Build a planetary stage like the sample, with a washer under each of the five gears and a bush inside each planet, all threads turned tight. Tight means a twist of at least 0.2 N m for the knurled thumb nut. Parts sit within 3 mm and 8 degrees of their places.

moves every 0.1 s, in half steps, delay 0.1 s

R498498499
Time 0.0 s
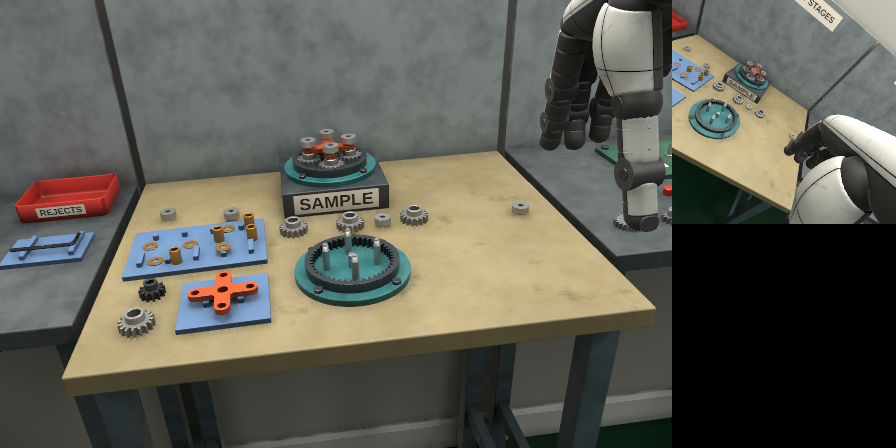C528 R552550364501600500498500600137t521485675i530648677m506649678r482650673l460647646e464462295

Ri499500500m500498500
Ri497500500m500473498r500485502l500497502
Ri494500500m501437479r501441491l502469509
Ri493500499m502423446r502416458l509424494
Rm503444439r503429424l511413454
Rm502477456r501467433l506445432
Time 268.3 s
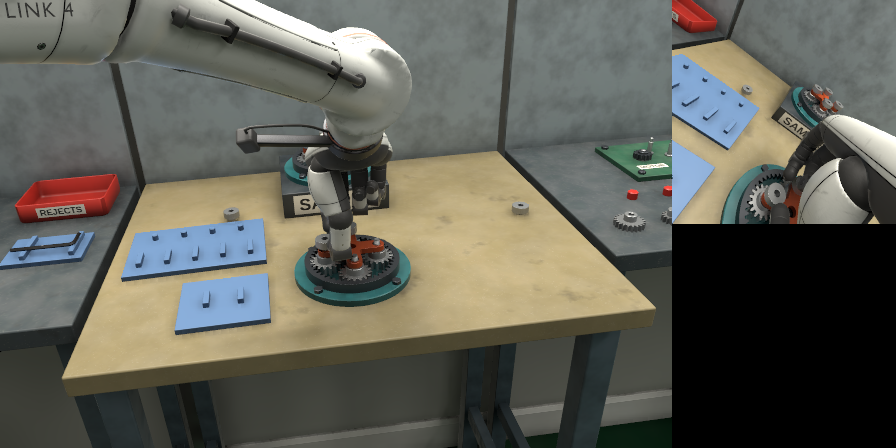C528 R492599422500600503488497599019t522537655i525592656m509562606r486557593l470556584e445503307

R453498509t503505500i500501501
R483498498
R525500477t502508498
R532500474t500506498
hold
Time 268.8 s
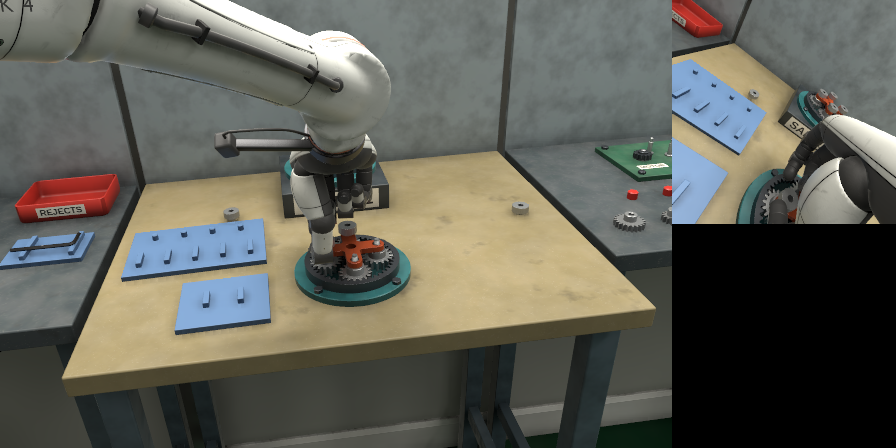C528 R490599420501600503489497599015t526541655i525593657m509562606r486557593l470556584e443502306

Rt499500500
R499498498t499498501
hold
Rt499498500
R493500498
R480498495
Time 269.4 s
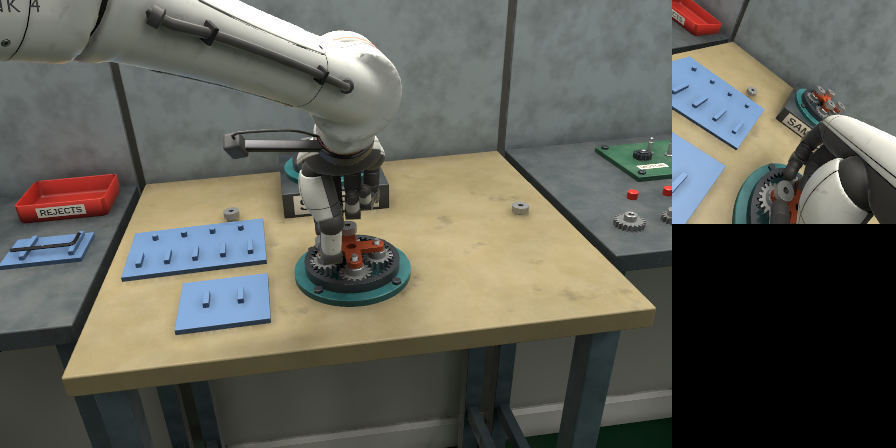C528 R491599419500600503489497599016t524541655i525593657m509562606r486557593l470556584e444502305

R473498487
R479498470
R496500470
R518498491
R534498511
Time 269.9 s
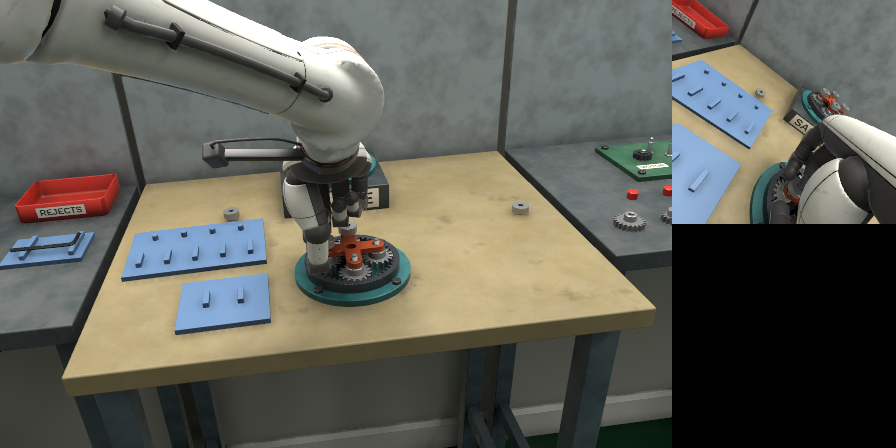C528 R488599415500600504489496599017t524540654i525594657m509562606r486557593l470556584e441500301

R544500509i499499499
R539500506
R521498530i499495498
R495496543
R475498523
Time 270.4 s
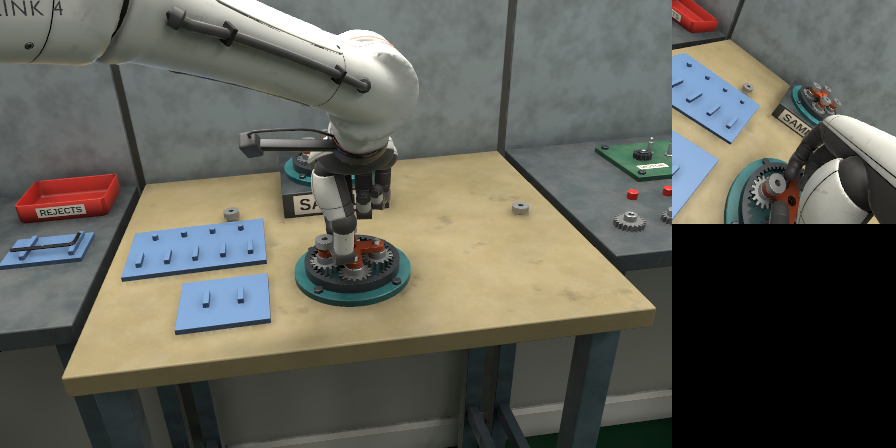C528 R495599421500600503488497599015t524540654i525591655m509562606r486557593l470556584e446503307

R465500499i500501501
R455498502t503504500
R458500497t504506500
R481498462t504508499
R505500443t502505499
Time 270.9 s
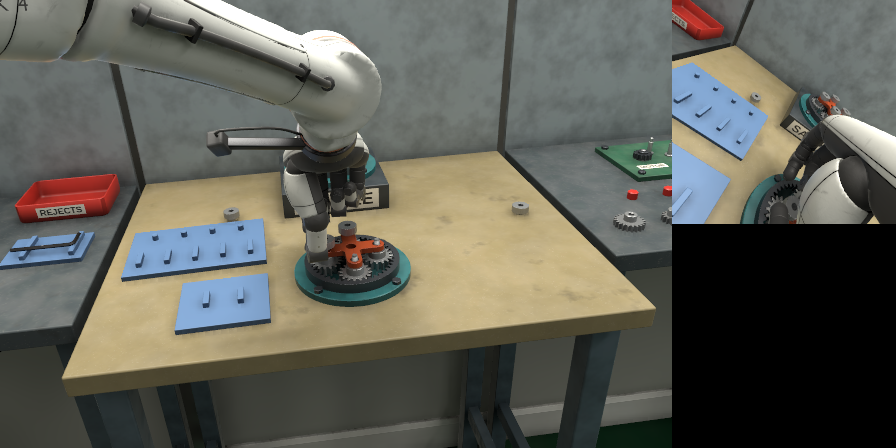C528 R486599419501600503488497599015t525541655i525592657m509562606r486557593l470556584e441501303

R526498472t500500499
R536500504t499498500
R545498506
R539498506
R519498530
